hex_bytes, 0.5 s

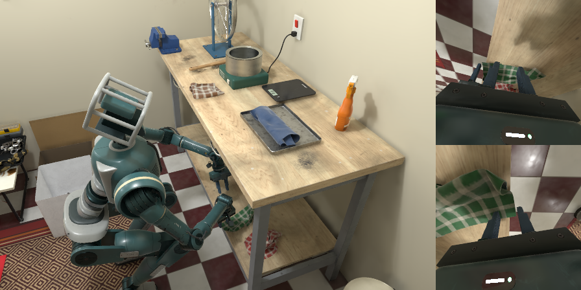R 16 1383 1114, -3 99 15, -83 6 -55, 37. L 17 1288 1270, 18 93 -32, 87 1 50, 38. Base. Camera 1647, -1 61 79, 100 1 0

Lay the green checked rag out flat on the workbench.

80480481E800800800AA1800800800800800800A8A800800800
